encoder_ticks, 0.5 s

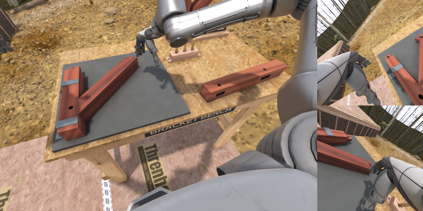R joints 94 74 -95 125 62 -50 65, 634 -196 133, 0 0 -100, 94 34 0, 96, tips 10 -5 134, 25 107 135, 6 107 135, -11 108 131. L joints 70 67 -40 126 70 -97 68, 611 236 256, 0 0 -100, -100 0 0, 104, tips 9 10 133, 25 -112 135, 7 -113 135, -11 -113 131. Torso joints 678. Base. Head -23 52. Camera 125 -30 482, 57 -25 -79, -40 -92 0
3119,2888,969,3472,2757,1476,2792,96,10,-5,134,25,107,135,6,107,135,-11,108,131,2850,2809,1594,3479,2839,945,2820,104,9,10,133,25,-112,135,7,-113,135,-11,-113,131,678,0,0,2048,1782,2635

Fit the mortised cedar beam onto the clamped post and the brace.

3074,3068,960,3505,2779,1519,2702,96,10,-5,133,25,107,135,6,108,135,-11,107,131,2850,2808,1594,3479,2838,944,2820,104,9,10,133,25,-112,135,7,-113,135,-11,-113,131,678,0,0,2048,1783,2634
